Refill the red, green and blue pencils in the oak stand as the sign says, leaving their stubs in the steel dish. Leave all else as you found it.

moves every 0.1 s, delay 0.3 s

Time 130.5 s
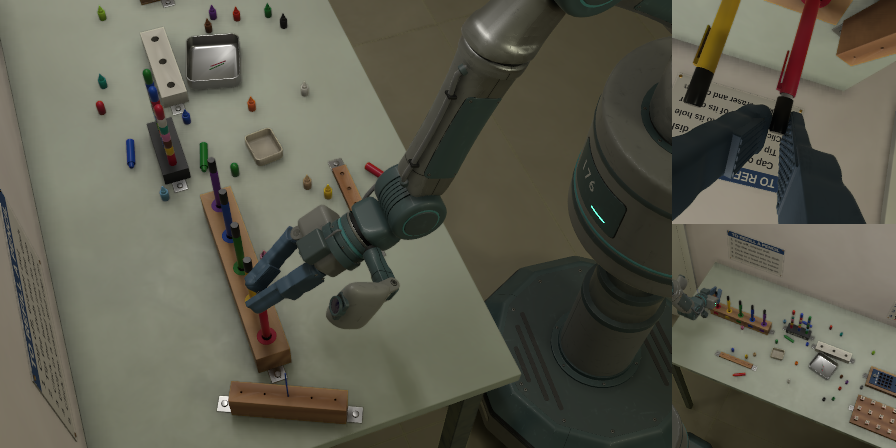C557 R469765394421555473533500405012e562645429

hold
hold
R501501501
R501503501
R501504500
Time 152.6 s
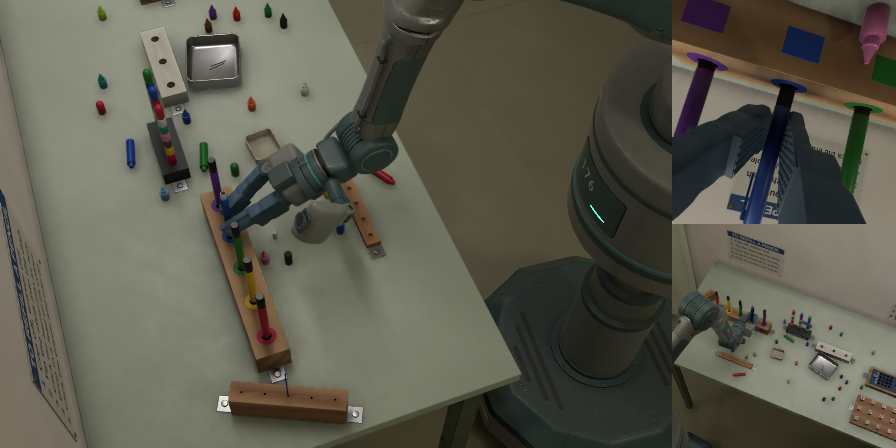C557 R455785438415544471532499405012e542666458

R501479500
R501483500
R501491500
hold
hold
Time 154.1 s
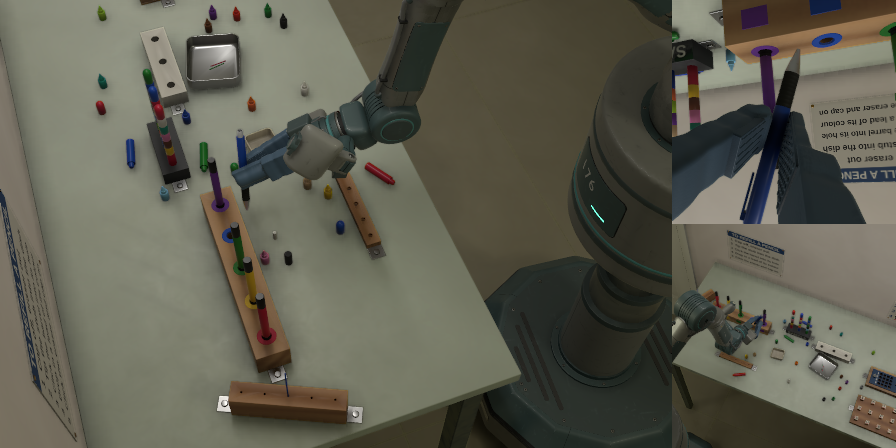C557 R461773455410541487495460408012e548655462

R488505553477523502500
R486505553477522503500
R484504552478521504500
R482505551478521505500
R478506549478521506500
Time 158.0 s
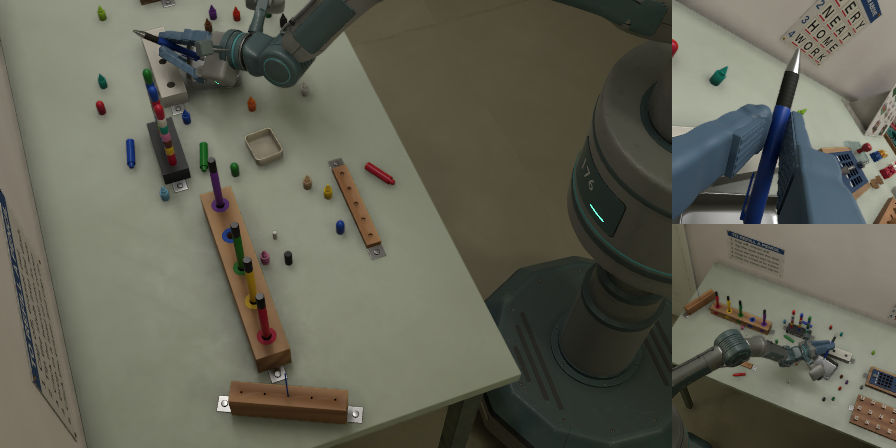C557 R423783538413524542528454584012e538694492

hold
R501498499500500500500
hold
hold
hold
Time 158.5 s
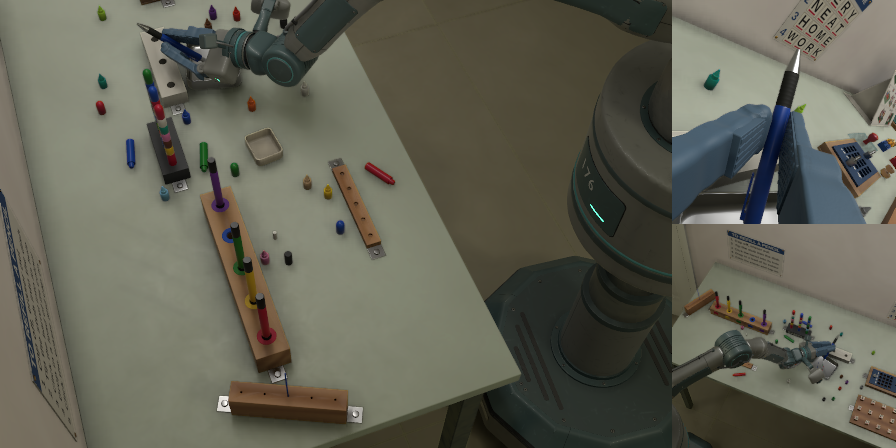C557 R424783539413523543532461586012e538694492

R501496499503498499500
R501493498507495497500
R502489496514491493500
R504485493521487490500
R508484487527484487500
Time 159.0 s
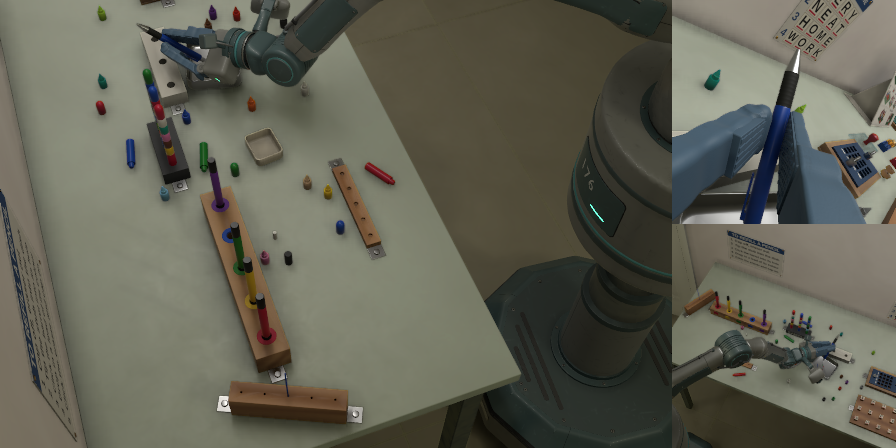C557 R424783539412523542531459586012e538694493

R512483481532481486500
R517485473534479487500
R522487466533479489500
R526491459531480491500
R528493455530480492500
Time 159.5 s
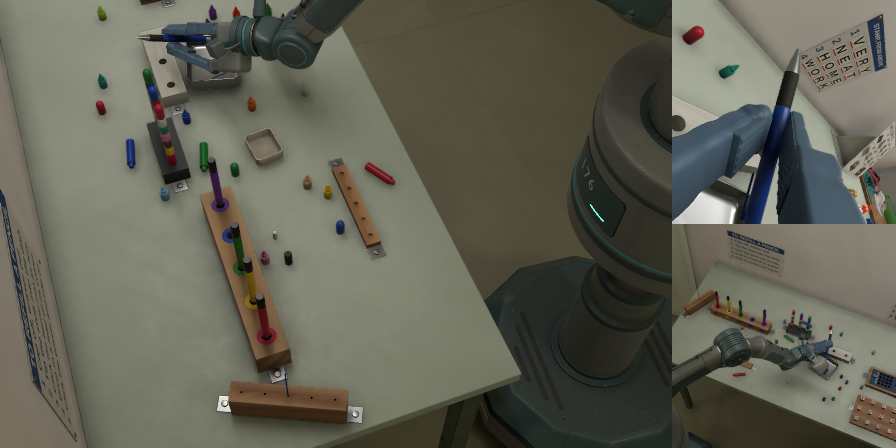C557 R426777534408526530500425566012e541684494

R529495453528481493500
R529497451526482494500
R529498449526482496500
R528498449526482496500
R526497448526482497500
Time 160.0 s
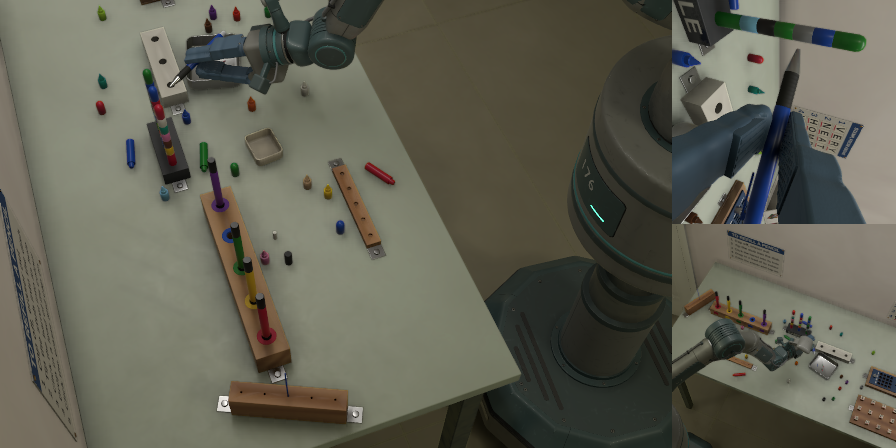C557 R439773513406531513470405511012e545669490

R525497448526481498500
R523498447526481499500
R521497447526481499500
R520497446526481500500
R518497446526480501500
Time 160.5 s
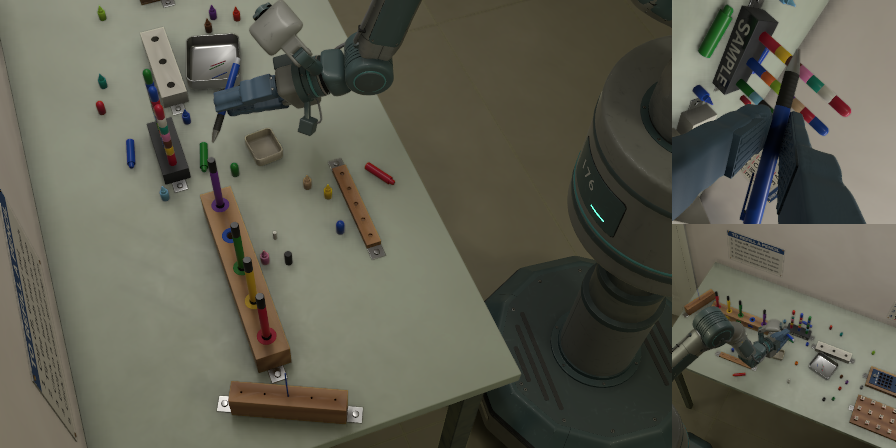C557 R452772487406535500468416456012e547660480

R514499446527479502500
R510499447528478502500
R503501450528478503500
R497502455527478504500
R490505466524480504500
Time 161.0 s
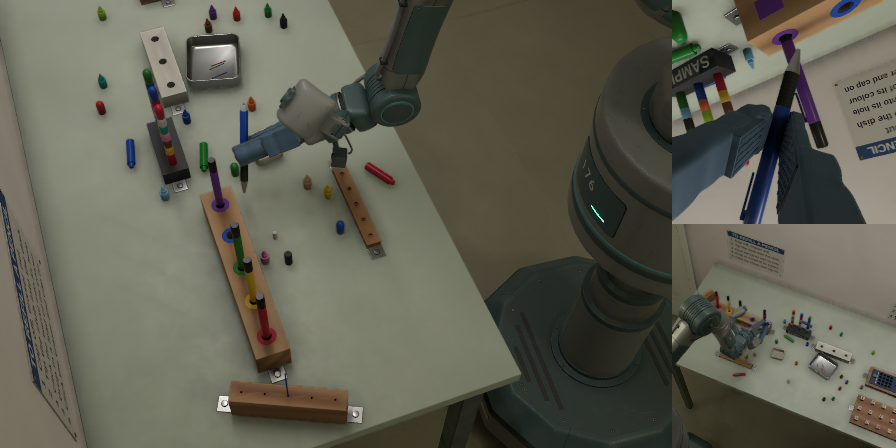C557 R461771459409539486491449415012e548655467

R487504477519484504500
R488503487512489503500
R492501493507493502500
R496500498
R499499500501499500500
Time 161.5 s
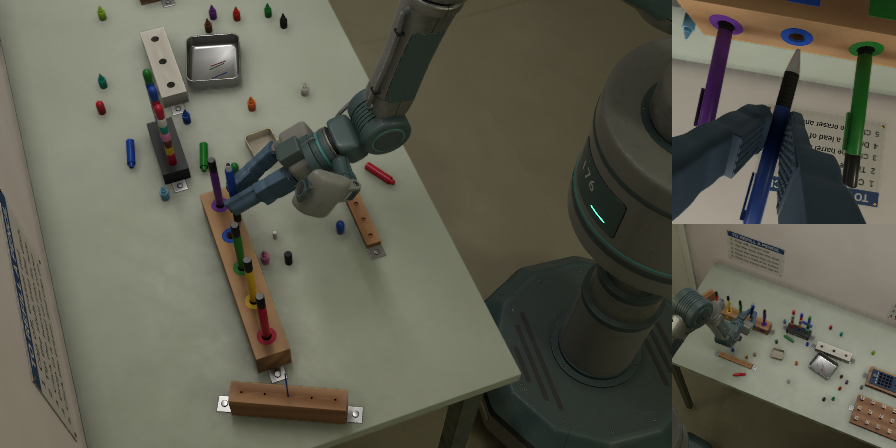C557 R458773439414544473526492404012e547656458

hold
hold
hold
hold
R502503500
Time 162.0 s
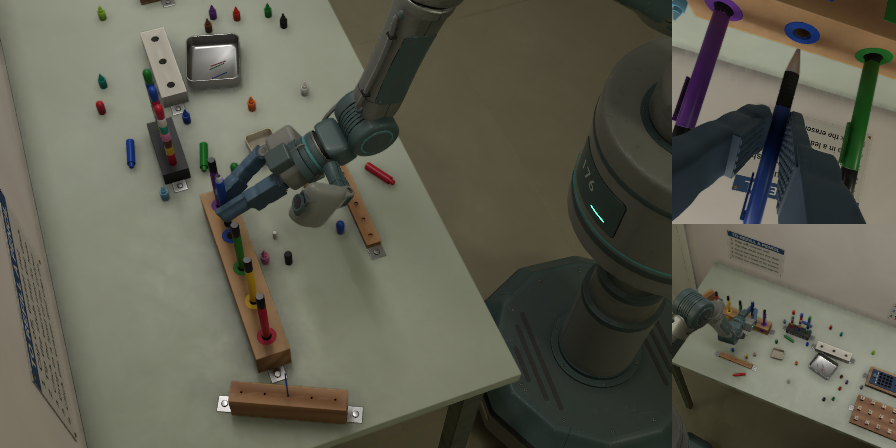C557 R455774437415545471532499405012e547657458

R502508500
R501512500
R501513500
R502515500
R502515500
R501514500
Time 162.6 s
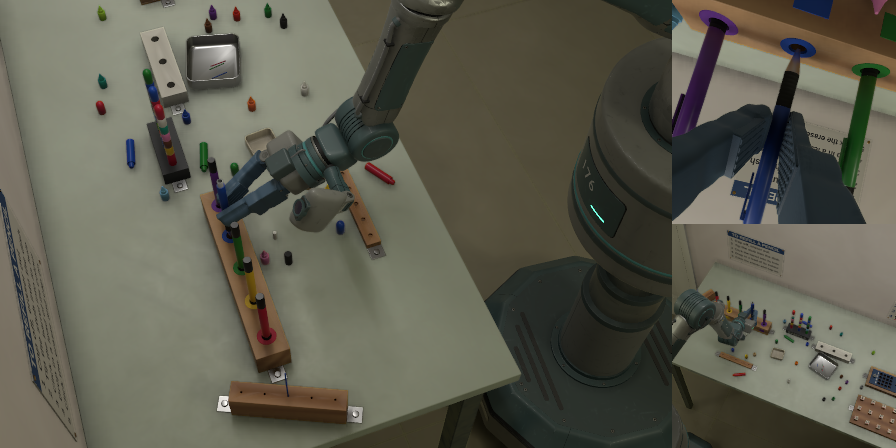C557 R455778438415544471532499405012e545660458

R501514499
R501512499
R501512499
R501509499500500500500
R501506499
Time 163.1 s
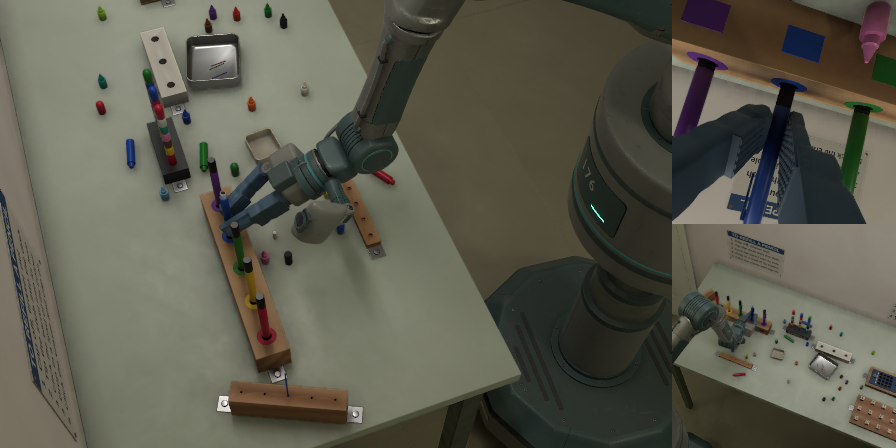C557 R455786438415544471532499405012e542666458

R501506500
R501505500
R501502500
R501499499
R502498499
hold
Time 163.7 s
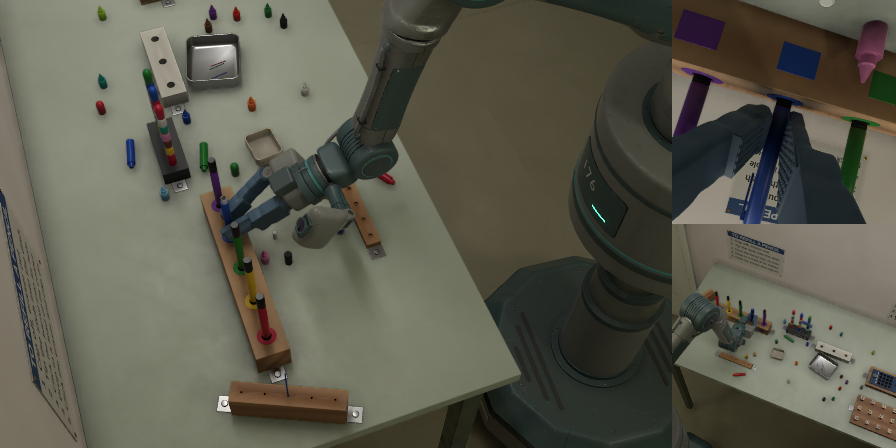C557 R455788438415544471532499405012e541669457

R502498500
hold
R502498500500500500513
hold
hold
hold
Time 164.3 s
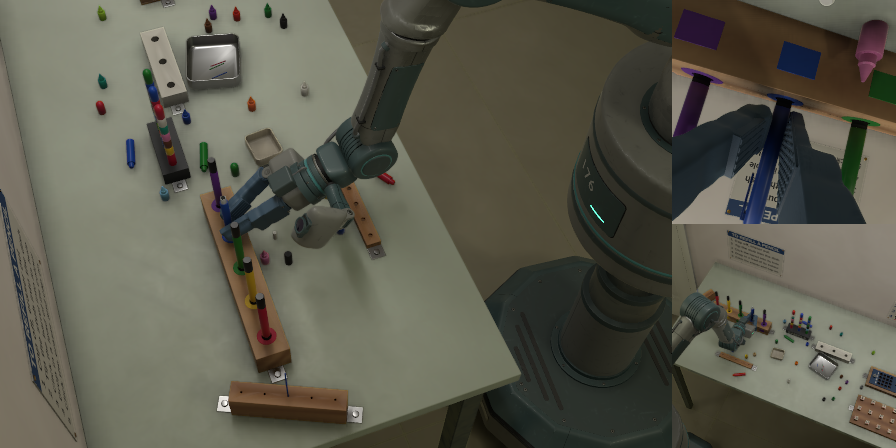C557 R455788438415544471532499405012e541669458

hold
R501498498
R503498497
R507497499
R512496502
R517495505
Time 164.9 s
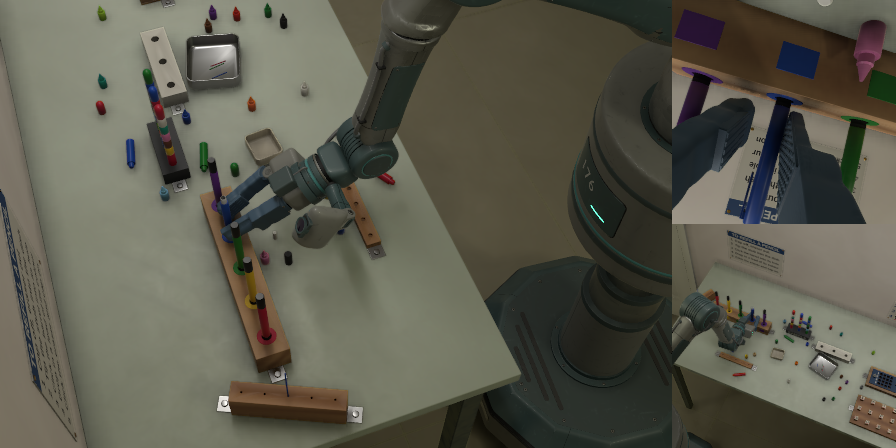C557 R456788437415544471532499405025e541668457

R522495506500500500486
R523493501
R522492492
R523489478501500499500
R524485466501500498500
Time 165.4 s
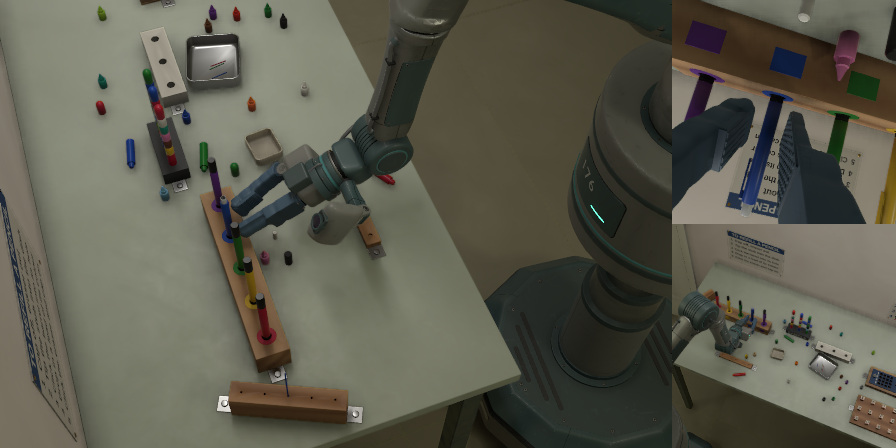C557 R462786439415544471532499405025e542665458

R524483457501500497500
R522482453501500497500
R519482451501500497500
R517482450
R513482449501499498500
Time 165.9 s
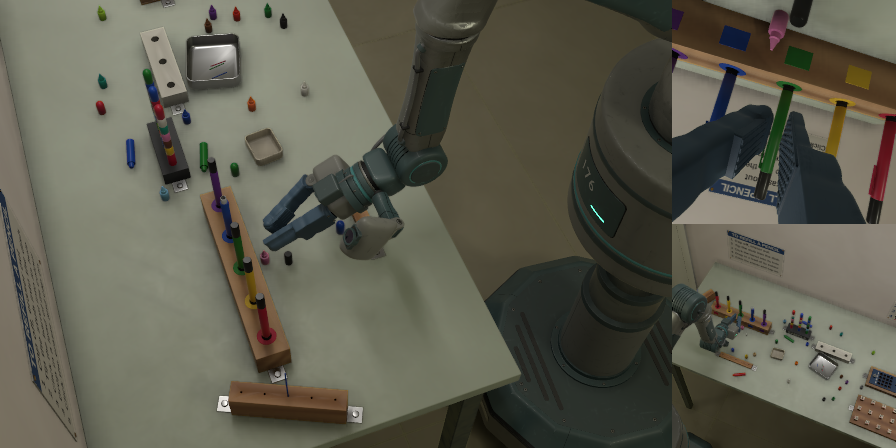C557 R474780426416547472532500405011e548657447

R510482449501499497500
R507481448501500497500
R505482448501500497500
R501484449
R498488453500499498500
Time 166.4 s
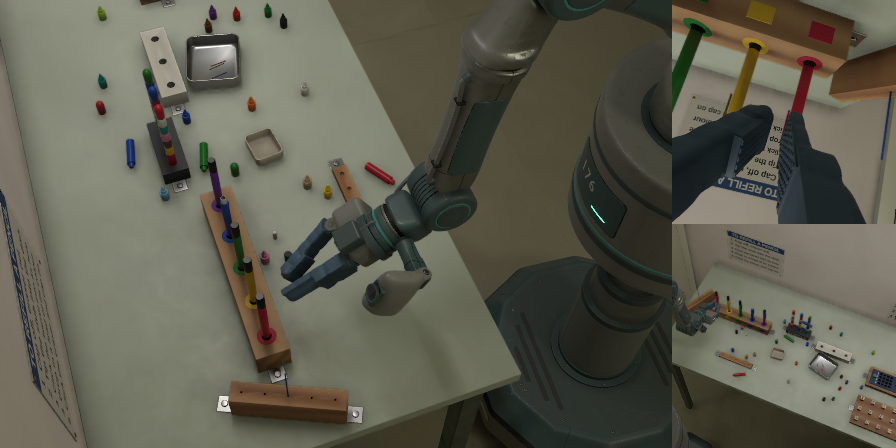C557 R481772400419551473532500405011e560648429

R494495461500499498500
R492500470
R492504483
R494504492500500500500
hold
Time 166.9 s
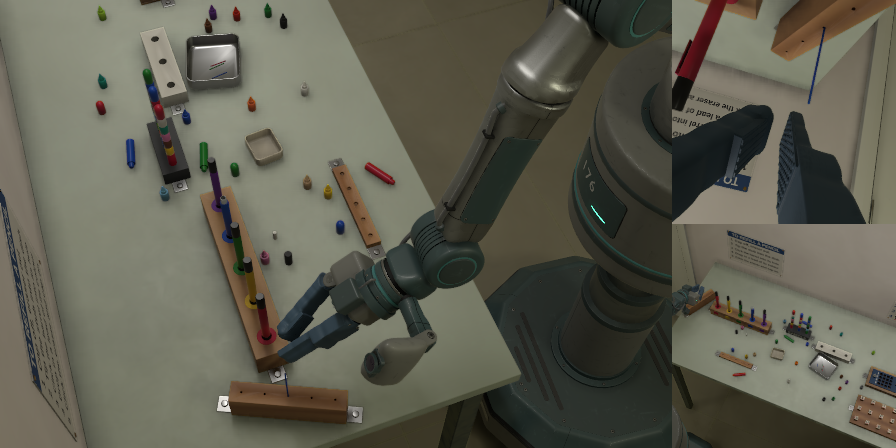C557 R480766375421555474532500405011e569646417

hold
R500498501
hold
R500500501
R500504502
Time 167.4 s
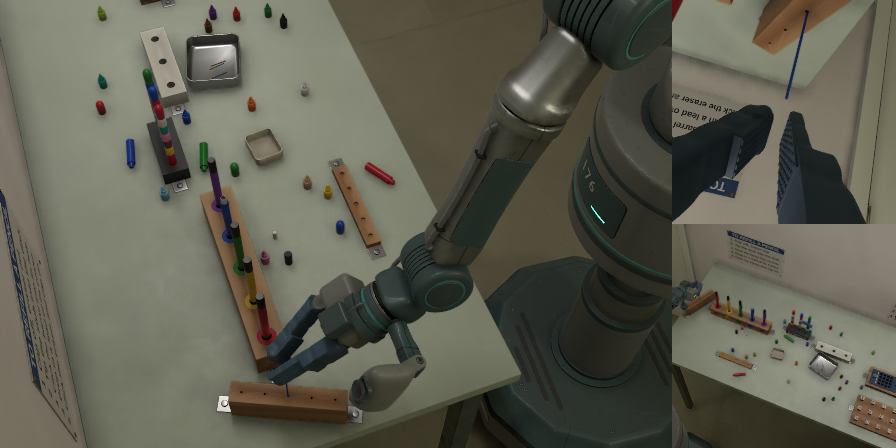C557 R477768370421556474532501405011e568649414

R500510503
R500516503499499500500
R500519502
R500515503
R501509503
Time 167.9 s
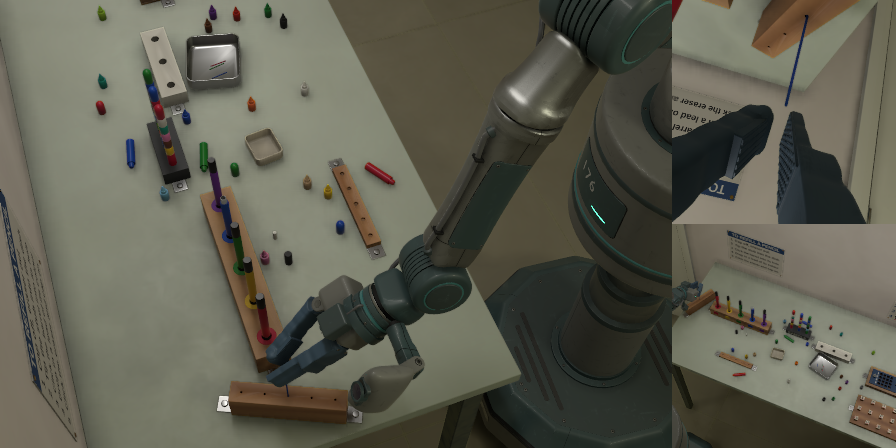C557 R476771370421555474532500405011e565652413

R501503503
R500501503
hold
hold
R501498501500500500489
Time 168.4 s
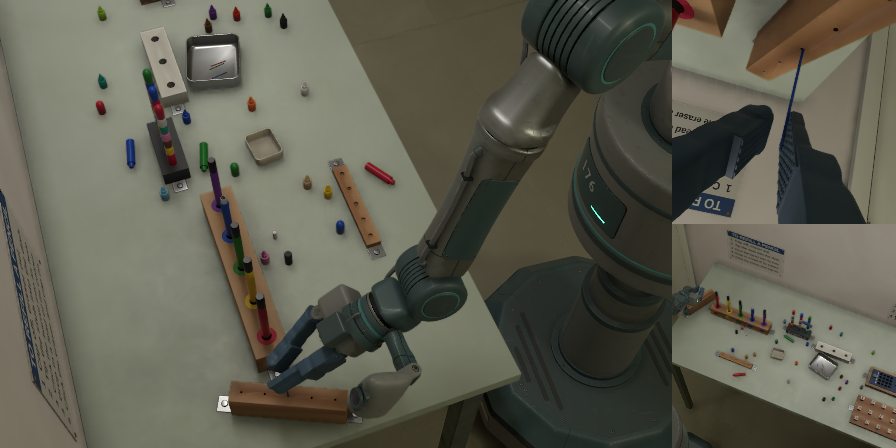C557 R476777370421555473532500405011e563656412

hold
hold
hold
hold
hold
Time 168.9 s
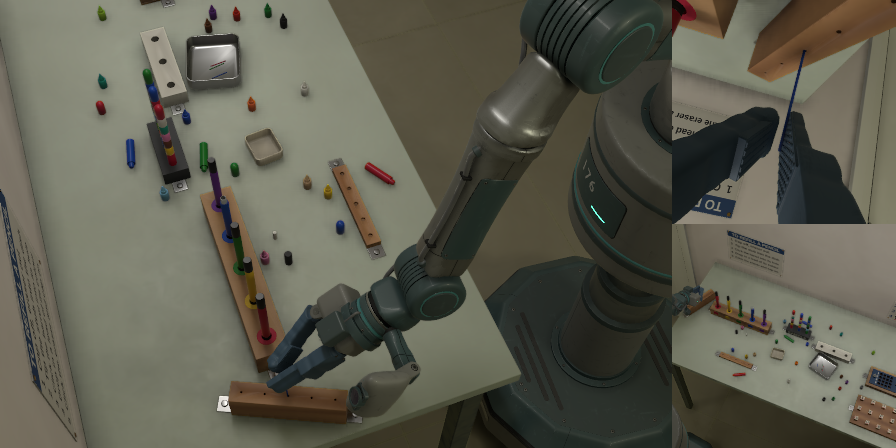C557 R476777371421555473532500405002e563656412

hold
hold
hold
R501499502
R501499503
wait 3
R500496502
R500493502
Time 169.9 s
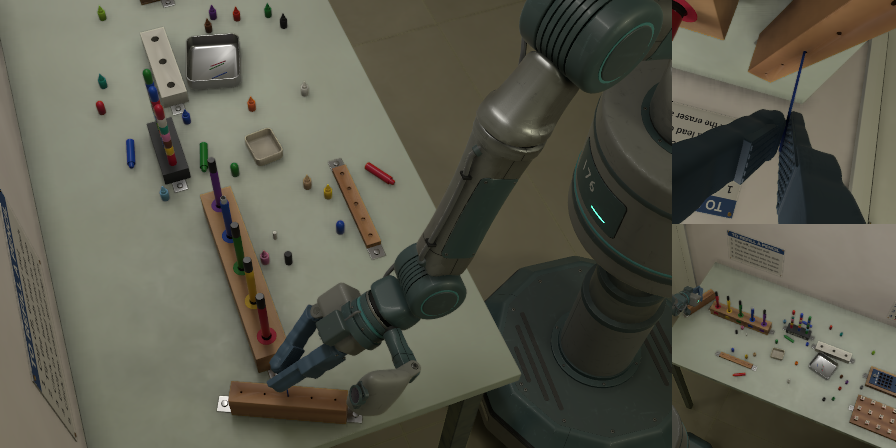C557 R476777371421556473533499405002e563656413

R501489502
R501485502
R500482502
R500481502
R500481501
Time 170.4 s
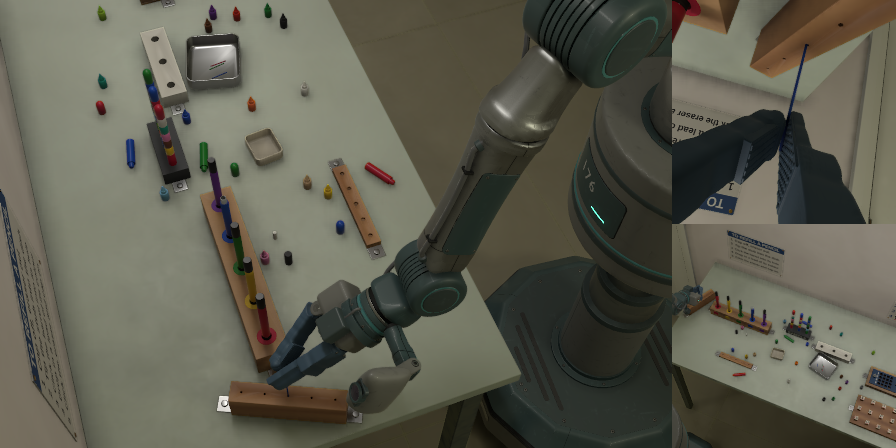C557 R476775371421556473532499405002e564655413

R500481501
R501480501
R501479502501500500500
R501474503
R500469505
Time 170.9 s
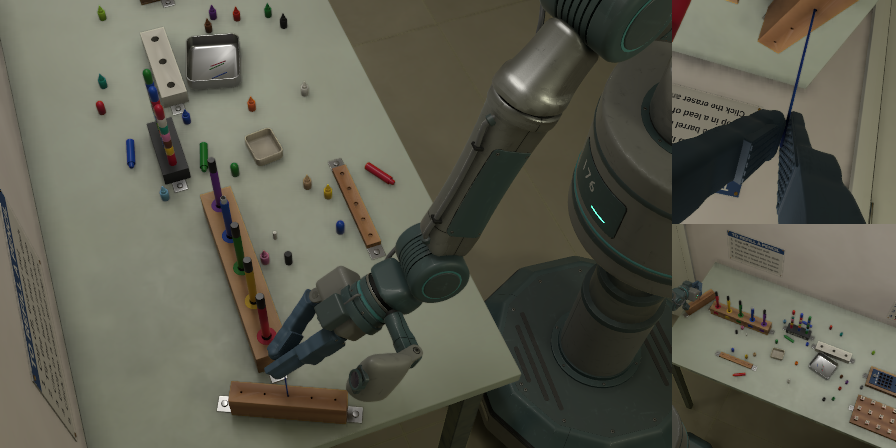C557 R476765371421555473532499405002e568647416

R499464512
R498463520
R496467530
R495473539
R493480546
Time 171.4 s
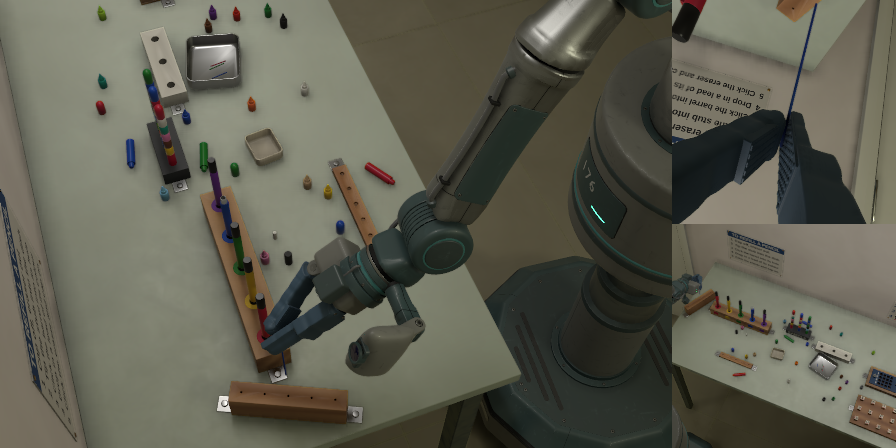C557 R476751374422556473533500405002e573639421

R492486550
R489489551
R487490551
R484489550
R481490549
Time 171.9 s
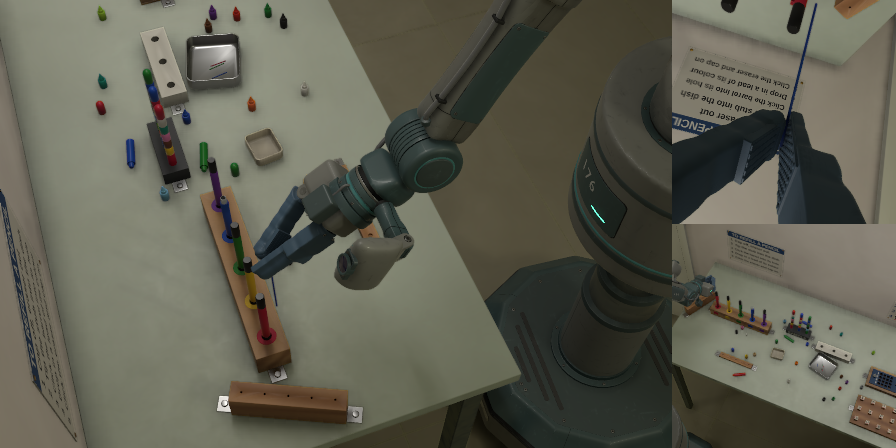C557 R473741396422556472533499406002e577629435

R478490547
R476490546
R476491543
R477494539
R481499531
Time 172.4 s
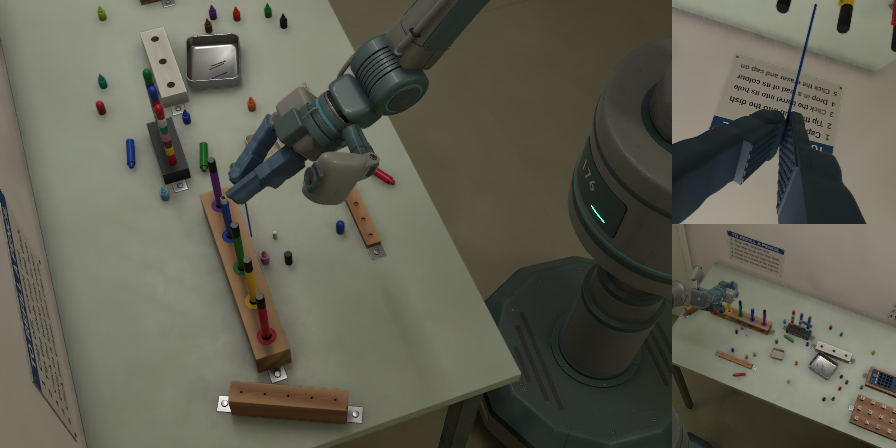C557 R463736421422556472533499406002e575627449

R486503524
R492505514
R496505506
R500503501
R501500500
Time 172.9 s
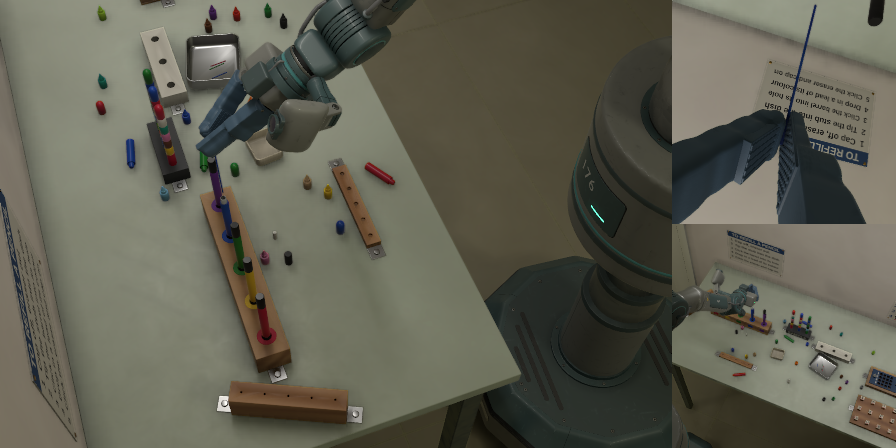C557 R453736438422556472533499406002e570630459

hold
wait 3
R502499498
hold
hold
hold
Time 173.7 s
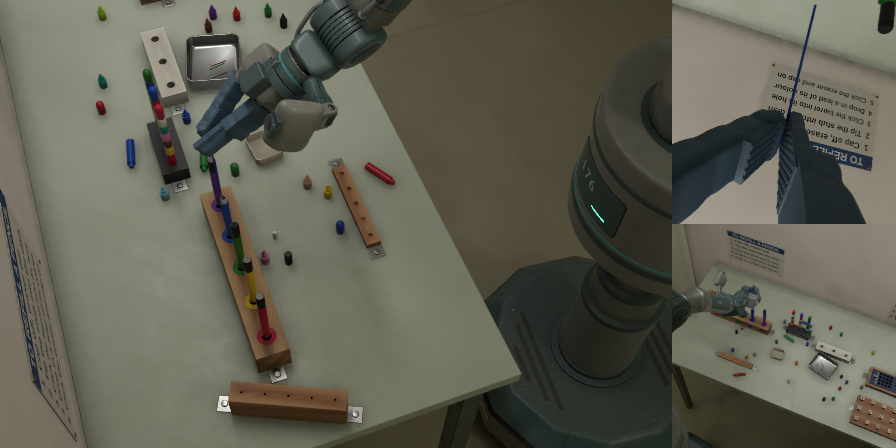C557 R452737439422556472533499406002e569631459

hold
R502499499
R503500499501500500500
R503501498
R502502498
R502503499500501500500
R502504500
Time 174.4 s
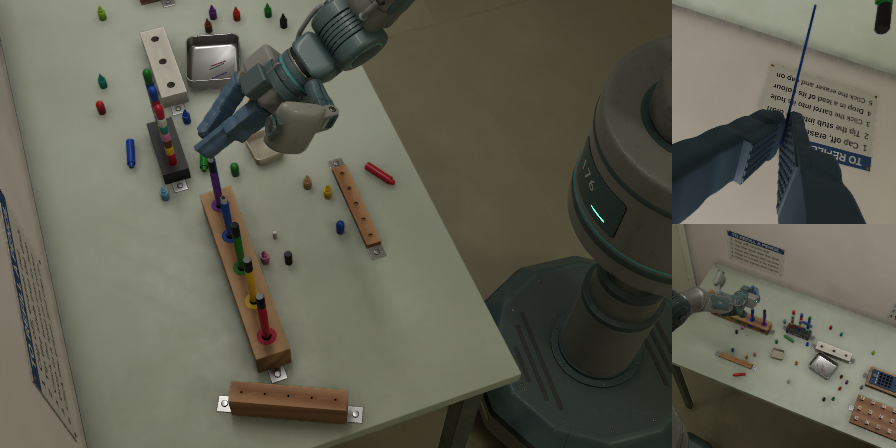C557 R453738438422556472533499406002e569631459

R502504500
R501504500
R501503500
R501503500
R501503500
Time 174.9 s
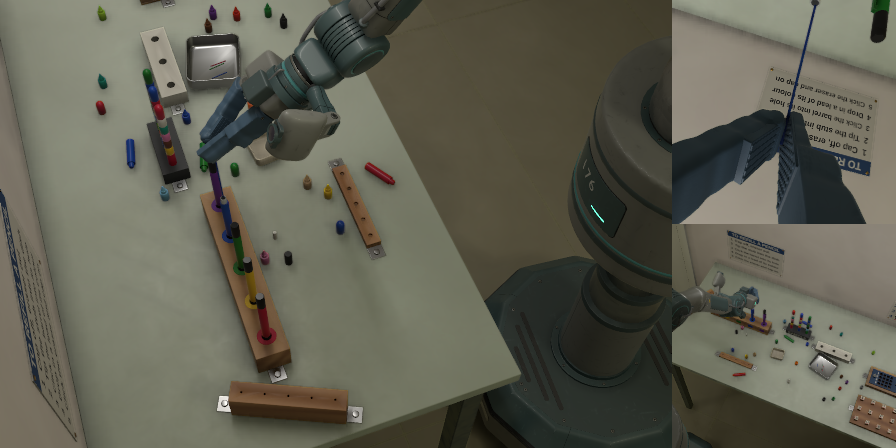C557 R453740438422556473532500405002e568632458

R501503500
R501503500
R501503500
R501502500
hold
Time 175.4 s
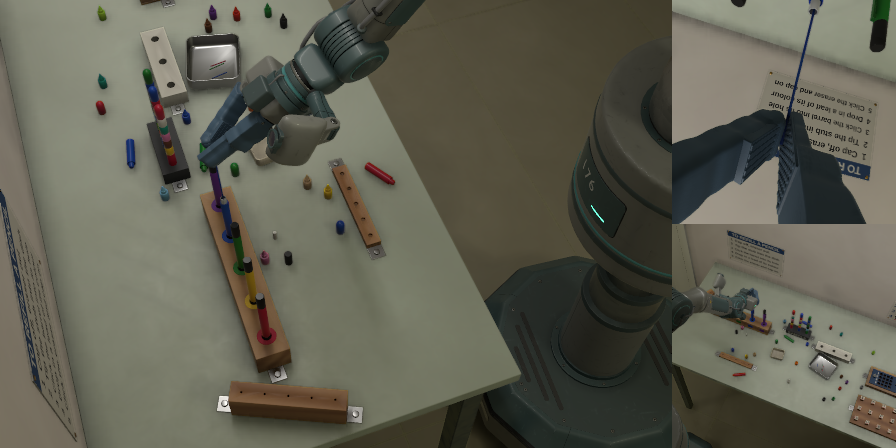C557 R453742438422556473532500405002e566633458

hold
hold
R502501499
R502505499
R501511499
R501516500
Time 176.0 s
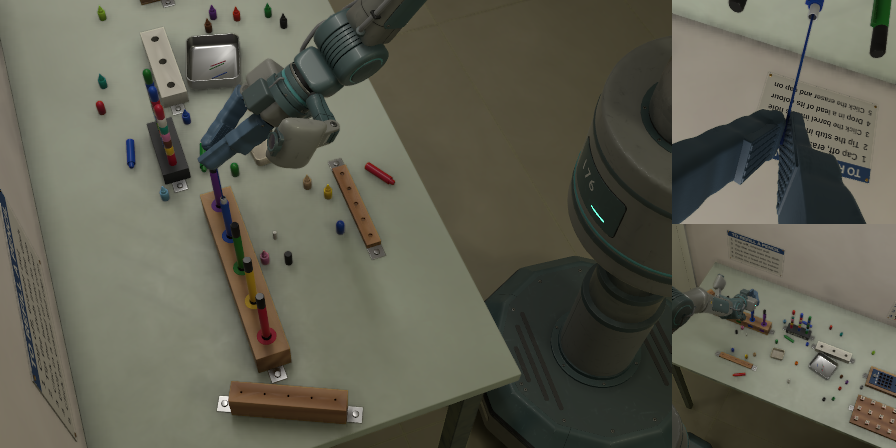C557 R453744438422556473532500405002e566634458

R501522500
R502526501
R501527500
R501527500
R502522500
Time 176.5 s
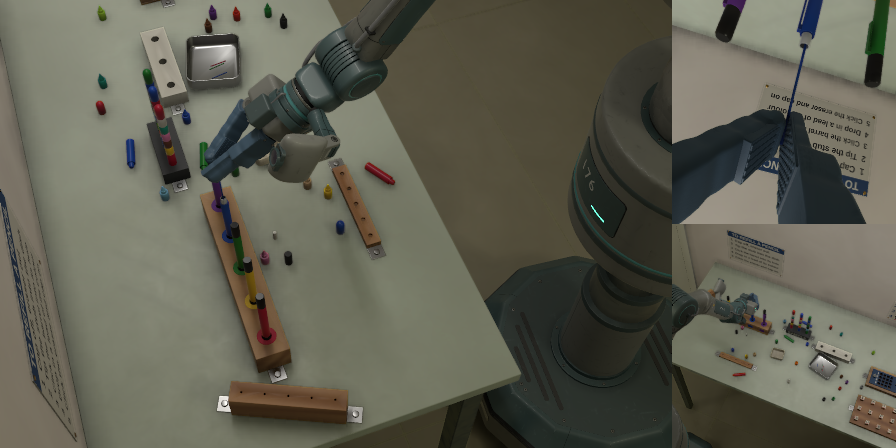C557 R453752438422556473532500405002e562638458

R502514500
R502505500
R501501500
hold
hold
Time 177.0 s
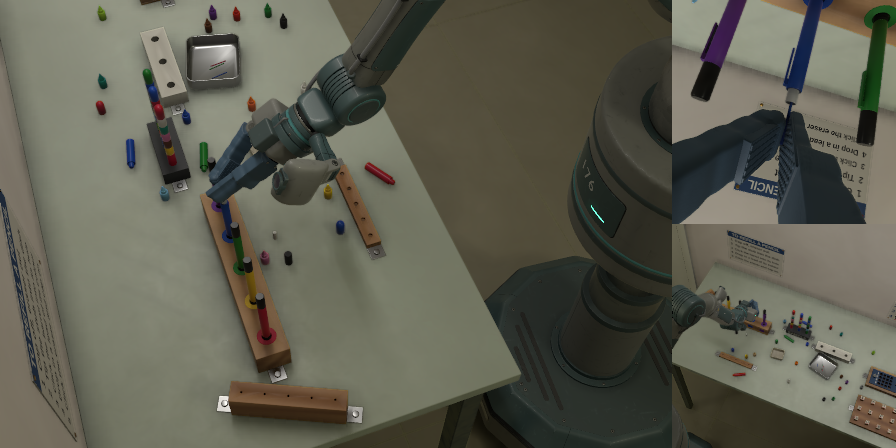C557 R453764438422556473532500405002e555646458

R501498500500500500510
R501498500500500500505
hold
hold
hold
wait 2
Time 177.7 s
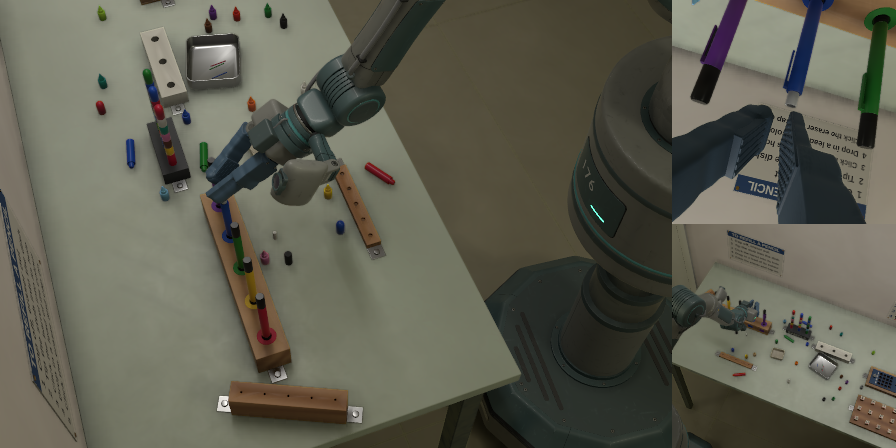C557 R453764438422556473532500405011e554646458

R502496499
R504494498
R508492499
R513492500
R518493503
R522498506500500500504
R522506508
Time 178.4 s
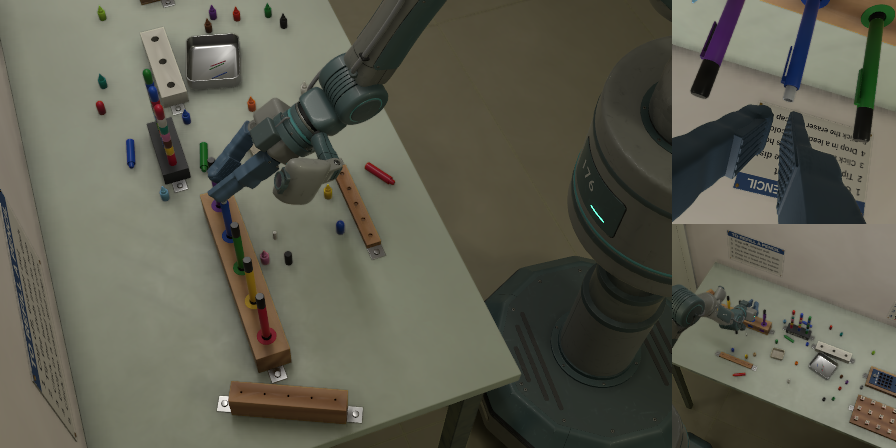C557 R455762438422556473532500405011e556644458

R520515507
R517530506
R514542505
R511549503499500500500
R508548502
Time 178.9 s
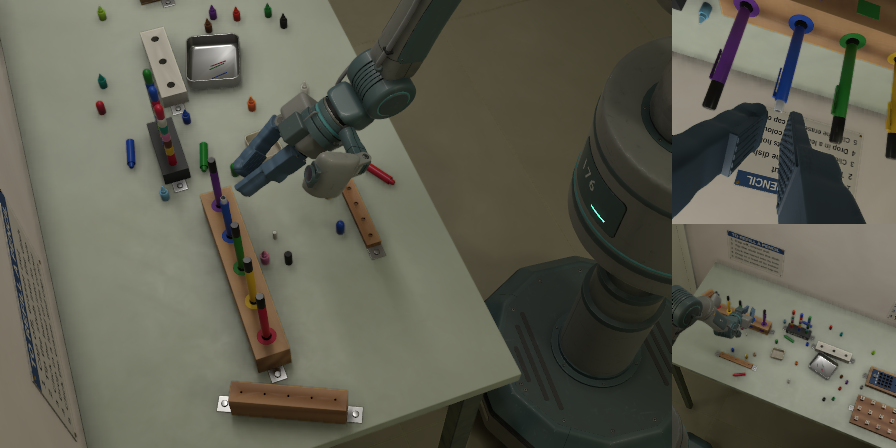C557 R466765441422556474532500405015e556644459

R506542501
R504533501
R502522501
R501513500
R501505500
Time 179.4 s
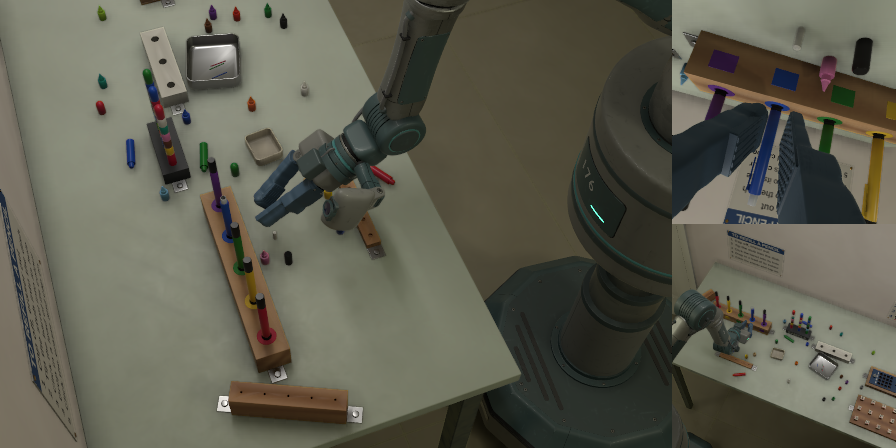C557 R470788442422556473532499405015e545659460

hold
hold
hold
R501502499
R500507500500499501500
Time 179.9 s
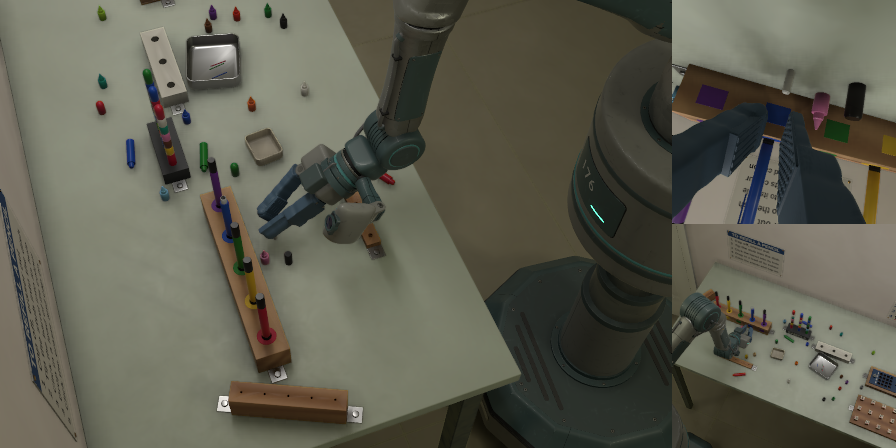C557 R470795443422556473532499405015e542665460

R500511500
R501511500
R501509500
R500505501
R500502502
R501500502
